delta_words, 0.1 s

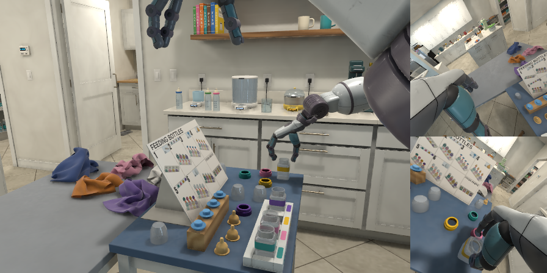R 333 435 1304, 0 100 0, -93 0 36, 60, tips 21 18 153, 30 98 155, 6 98 155. L -13 -32 602, 0 100 0, 96 0 -29, 119, tips 22 14 152, 30 -130 154, 6 -130 154. Base. Camera 535, 0 25 97, 100 2 0

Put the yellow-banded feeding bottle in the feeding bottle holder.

R down 10 tipaway 0 close 8t500504500i500495500m500495500 L right 0 B500500500
